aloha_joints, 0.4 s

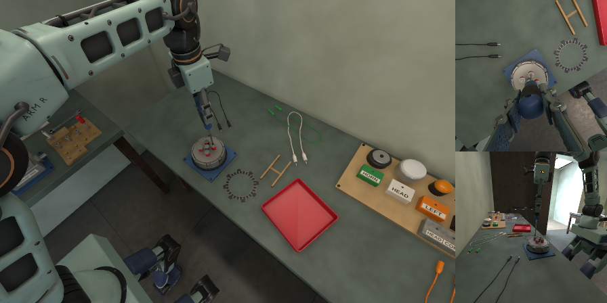R joints -4 24 10 75 -5 80 30, 553 98 252, 2 -1 -100, -28 -96 0, 31. Torso joints 303. Base. Camera 316 -253 689, 35 41 -84, 66 -75 -9
[-0.070, 0.420, 0.174, 1.314, -0.082, 1.399, 0.531, 0.22, 0.303, 0.000, 0.000, 0.000]

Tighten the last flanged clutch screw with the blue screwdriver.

[-0.196, 0.434, 0.004, 1.294, -0.022, 1.414, 1.424, 0.16, 0.303, 0.000, 0.000, 0.000]
